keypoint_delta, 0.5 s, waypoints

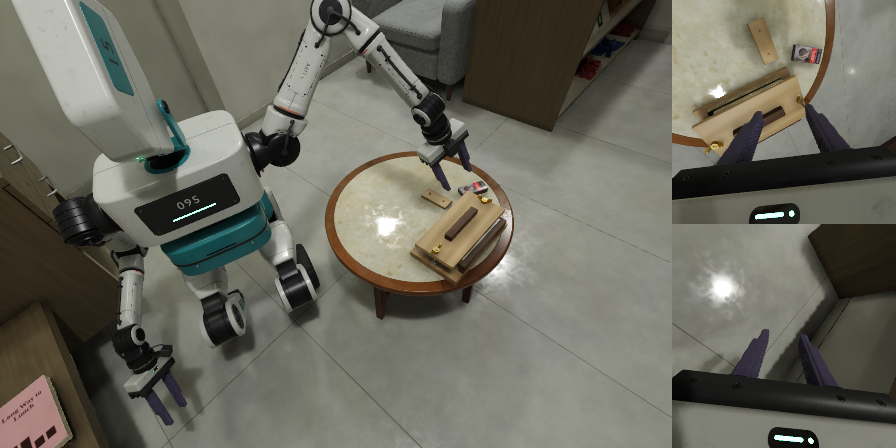R -616 1042 216, 24 82 -52, -15 -50 -85, 50. L 245 737 741, 37 93 3, 79 -34 51, 70. Base. Camera 1364, -11 77 63, 99 14 0

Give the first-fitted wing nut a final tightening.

done
